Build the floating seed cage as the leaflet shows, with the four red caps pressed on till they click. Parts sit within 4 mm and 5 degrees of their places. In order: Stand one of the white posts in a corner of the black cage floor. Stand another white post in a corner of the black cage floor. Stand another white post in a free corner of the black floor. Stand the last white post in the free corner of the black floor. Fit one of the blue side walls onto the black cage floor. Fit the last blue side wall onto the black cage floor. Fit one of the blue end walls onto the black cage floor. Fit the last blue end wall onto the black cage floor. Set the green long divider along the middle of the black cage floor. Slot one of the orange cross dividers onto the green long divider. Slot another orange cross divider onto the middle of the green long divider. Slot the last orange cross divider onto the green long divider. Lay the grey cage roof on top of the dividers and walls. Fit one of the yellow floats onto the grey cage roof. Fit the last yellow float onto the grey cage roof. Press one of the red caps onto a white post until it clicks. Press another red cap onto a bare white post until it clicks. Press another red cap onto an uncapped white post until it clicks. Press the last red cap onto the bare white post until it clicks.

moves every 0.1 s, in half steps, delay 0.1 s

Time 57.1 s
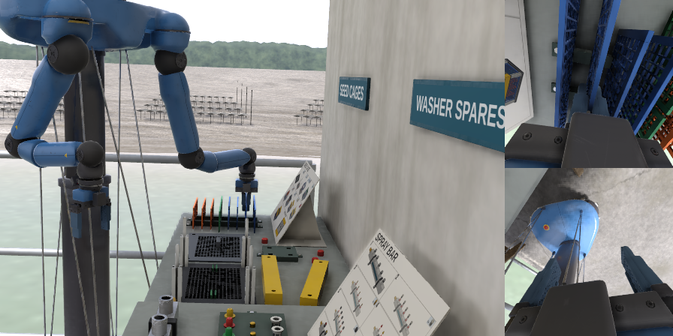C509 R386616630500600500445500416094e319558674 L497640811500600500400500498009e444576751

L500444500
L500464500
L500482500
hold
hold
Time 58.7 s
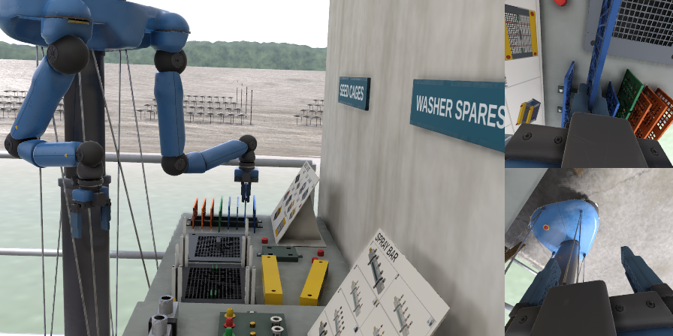C509 R386616630500600500445500416094e319558674 L497624775500600501400500500009e431579735

L495482392
L495482390
L490484389500498500500
L487486390
L485488390497498501500
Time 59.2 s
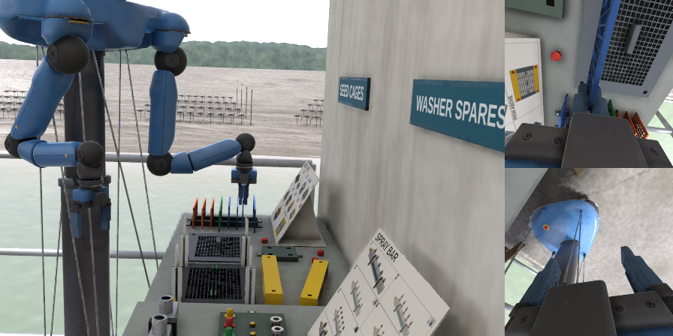C509 R386616630500600500445500416094e319558674 L494619745500600501400500499009e419579730

L482490391
L479492392497498501500
L475494391
L472494392
L469494392
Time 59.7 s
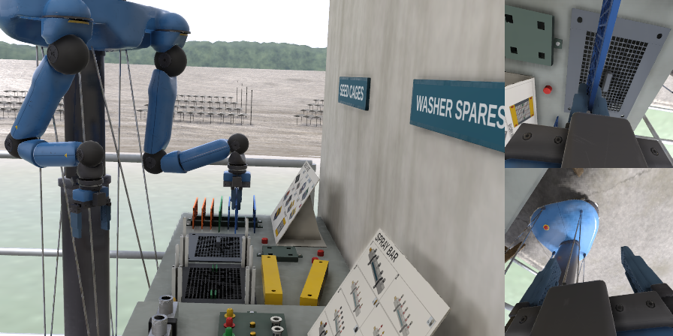C509 R386616630500600500445500416094e319558674 L488617715500600501400500498009e414578735

L466492393498498499500
L464492394
L462492395
L460494396
L457496397
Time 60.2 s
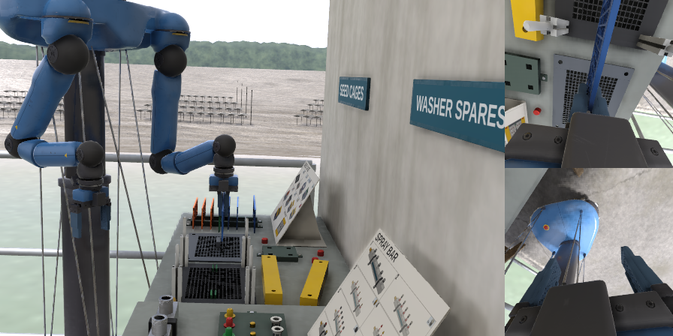C509 R386616630500600500445500416094e319558674 L478615687501600501400501497009e420579738

L454496397
L451498398
L449498398
L448498400499498502500
L448500400
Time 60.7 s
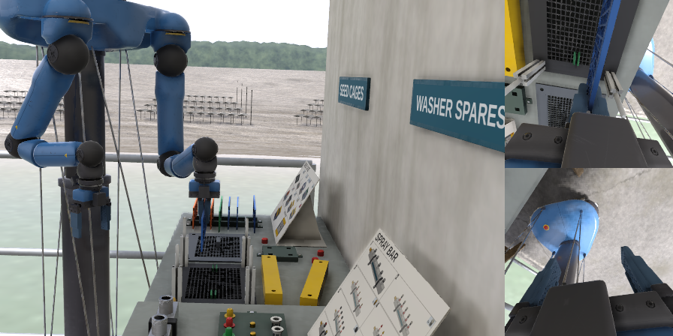C509 R386616630500600500445500416094e319558674 L464614659501600501400501497009e429579729

L449500401
L454500412
L461500428
L475500453
L487498475
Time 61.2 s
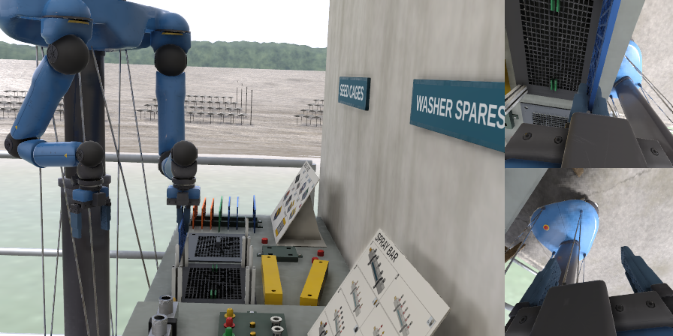C509 R386616630500600500445500416094e319558674 L451614636500600501400500496009e432577712

hold
hold
hold
hold
L501500498
L502504497500498500500
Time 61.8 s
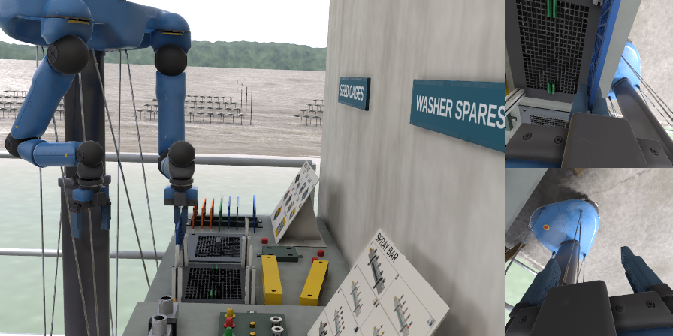C509 R386616630500600500445500416094e319558674 L450614635500600500400500496009e433576710

L504508498
L503510499
L502510501
L500510500
L500508500
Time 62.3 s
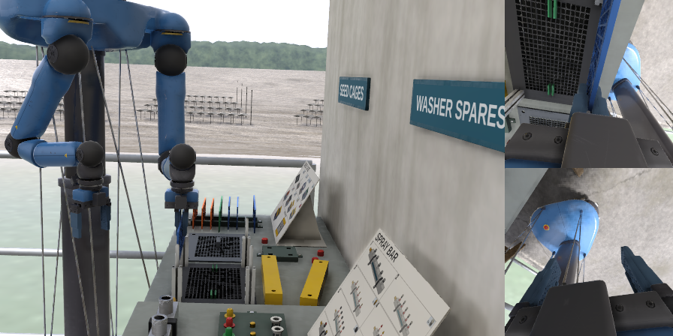C509 R386616630500600500445500416094e319558674 L451617634500600500400500495009e433576710

hold
hold
hold
L500516500
L500536500
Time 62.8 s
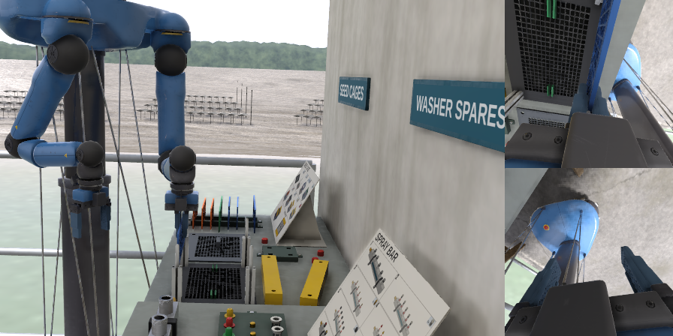C509 R386616630500600500445500416094e319558674 L451618634500600500400500495009e433576710

L499558502
L500574500
L500576500
L500566500
L499544502
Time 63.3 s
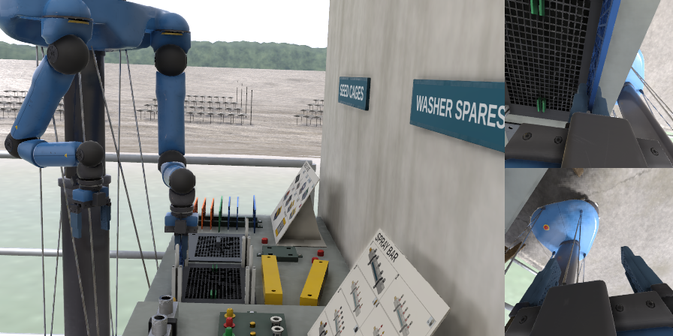C509 R386616630500600500445500416094e319558674 L451636634500600500400500495009e432577712

L499522502
L499508502
hold
hold
L500500500500500500500
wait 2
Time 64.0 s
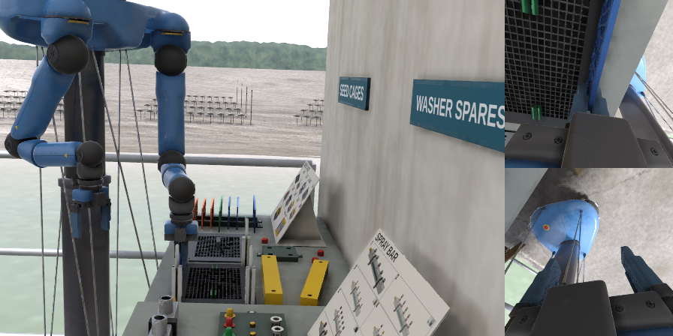C509 R386616630500600500445500416094e319558674 L451640634500600499400500495009e432577712

hold
L500500500500500500513
hold
hold
hold
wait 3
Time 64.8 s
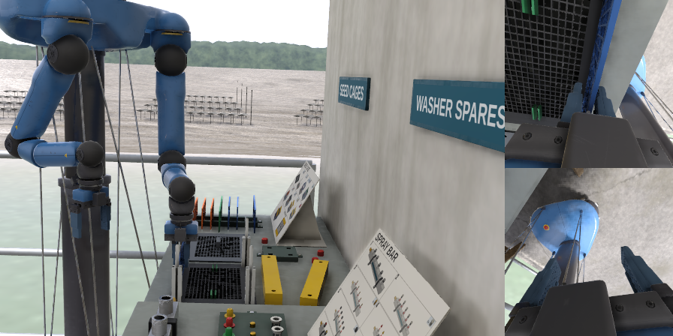C509 R386616630500600500445500416094e319558674 L451640634500600500400500495022e432577712

hold
L501500503
L501500503502500501500
hold
hold
L500486500
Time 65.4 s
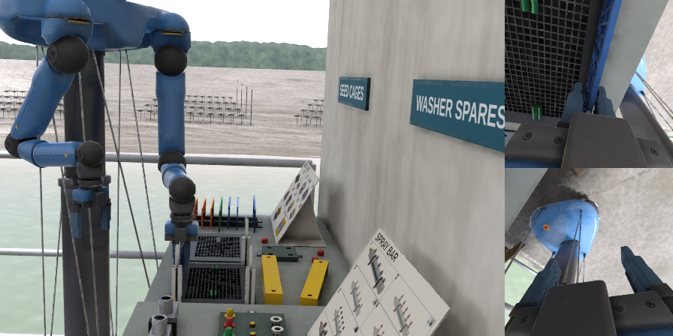C509 R386616630500600500445500416094e319558674 L451640634500600500400500495022e432577712

L500470500
L500456500
L501448503
L506444516
L515446533
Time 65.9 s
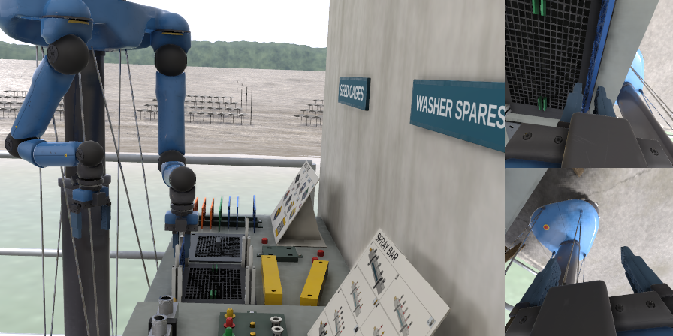C509 R386616630500600500445500416094e319558674 L451631634500600500400500495022e432577712

L525454561
L536466585
L540476597
L542484601
L542490601
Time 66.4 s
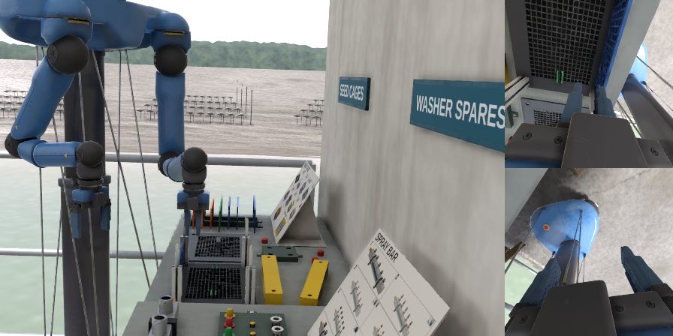C509 R386616630500600500445500416094e319558674 L459620652500600500400500495022e430579725

L544492599
L544494599
L544496599
L542498601
L542500601501502498500
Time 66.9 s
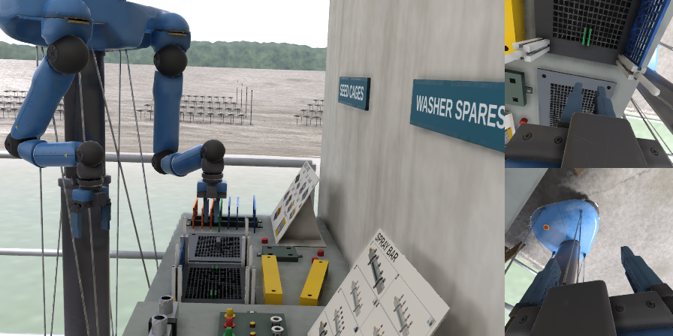C509 R386616630500600500445500416094e319558674 L471618680499600500400499495022e421579739

L542500601
L542500601
L542500601
L542500601
L541500602
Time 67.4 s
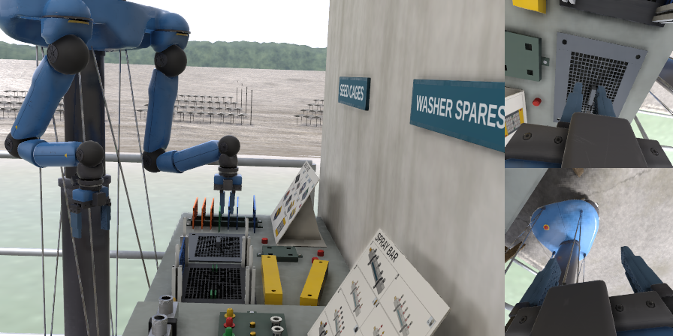C509 R386616630500600500445500416094e319558674 L483617707500600499400500496022e412578739

L540500604
L538500605
L535502605503502499500
L526504607
L521506608
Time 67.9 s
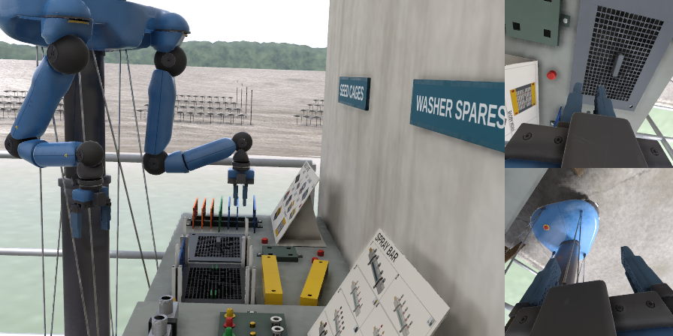C509 R386616630500600500445500416094e319558674 L493617735500600499400500497022e416579731

L516508608
L515510610
L515510610
L515508610
L515508610500502500500
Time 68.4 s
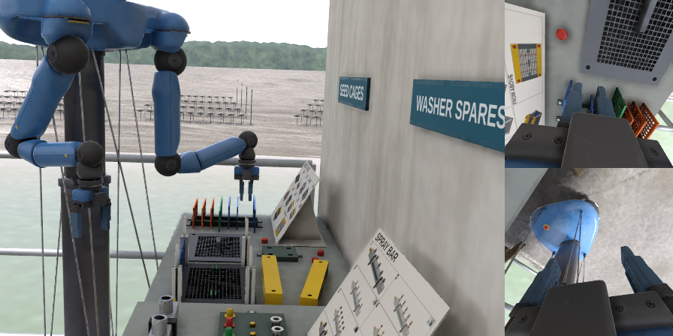C509 R386616630500600500445500416094e319558674 L498619765500600500400500497022e427579732

L514508611
L514508611
L514508611503500499500
L515506610
L515506610
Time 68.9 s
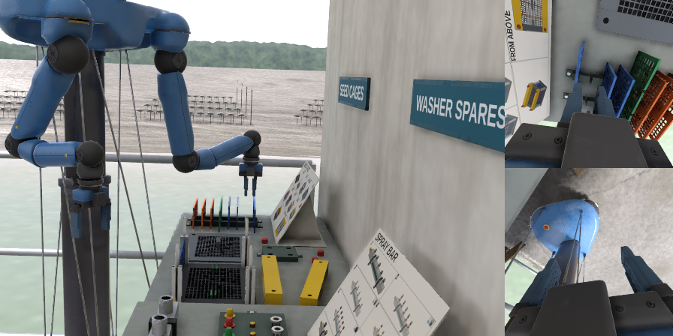C509 R386616630500600500445500416094e319558674 L501621795500600499400500498022e442577744

L515508610
L514508608
L512506596
L510504577
L506502549
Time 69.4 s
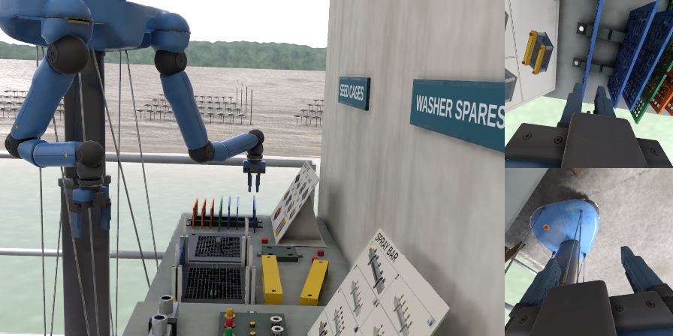C509 R386616630500600500445500416094e319558674 L505623823500600499400500498022e454570763

L504500527
hold
hold
hold
L500500500500502500500
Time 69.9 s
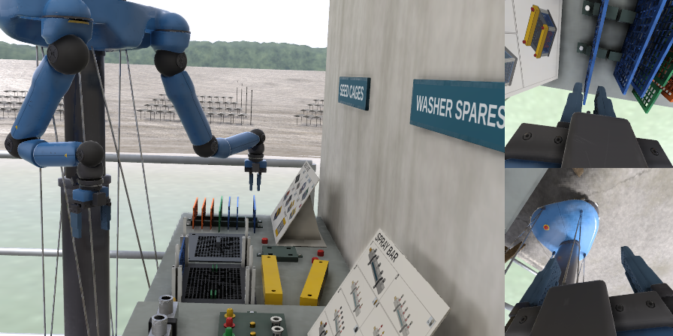C509 R386616630500600500445500416094e319558674 L506624830500600500400500498022e456567768

hold
hold
L501510491
L501522479
L500538462
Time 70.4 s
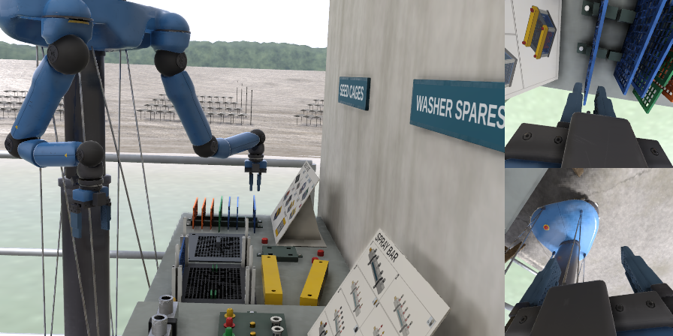C509 R386616630500600500445500416094e319558674 L507624830500600500400500499022e456567768

L501552451
L501558446
L502556449
L500550455
L499540464
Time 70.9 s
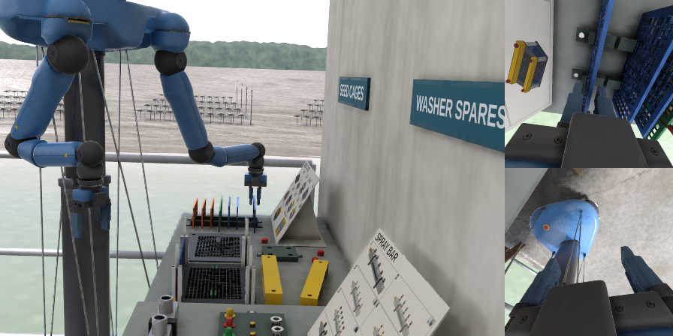C509 R386616630500600500445500416094e319558674 L507638817500600500400500499022e453572759

L502526475
L500514486
hold
hold
hold
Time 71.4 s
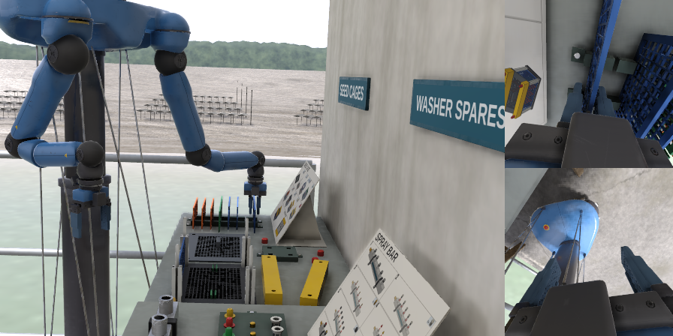C509 R386616630500600500445500416094e319558674 L507645811500600500400500499022e451573755

L500500500500500500478
hold
L500498500
L500498500
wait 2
L500492500
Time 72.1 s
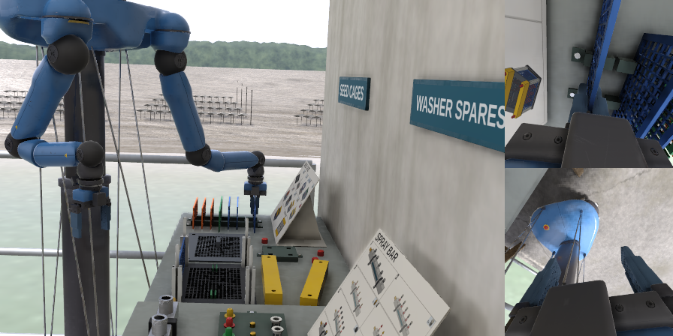C509 R386616630500600500445500416094e319558674 L507645811500600500400500499009e451573756

L500480500
L500462500
L500440500
L500438500
L498454499
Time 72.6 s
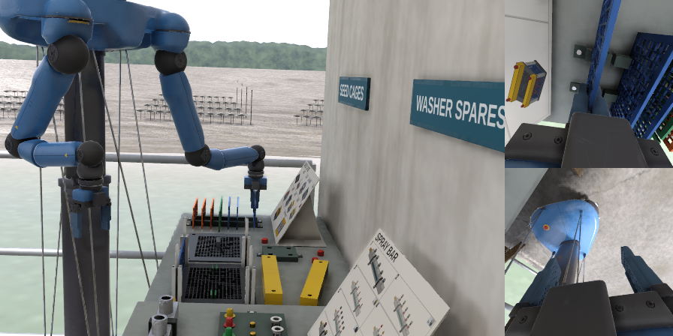C509 R386616630500600500445500416094e319558674 L507636811500600500400500499009e450574755

L500474500
L500490500
hold
hold
L501498484
